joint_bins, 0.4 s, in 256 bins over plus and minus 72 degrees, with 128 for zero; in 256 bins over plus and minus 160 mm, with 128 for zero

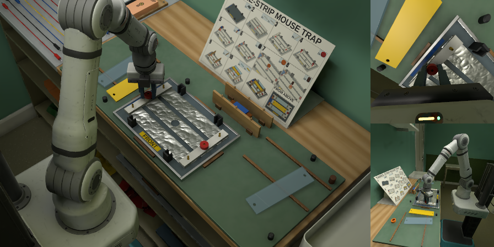R joints -30 23 122 0 35 -17, 435 217 57, 0 0 -100, 74 -68 0, 26. Torso joints 486. Base. Camera -121 -663 1181, 39 49 -78, 77 -63 -1

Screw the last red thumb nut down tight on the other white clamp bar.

128 128 128 127 128 213 29 128 128 128 128
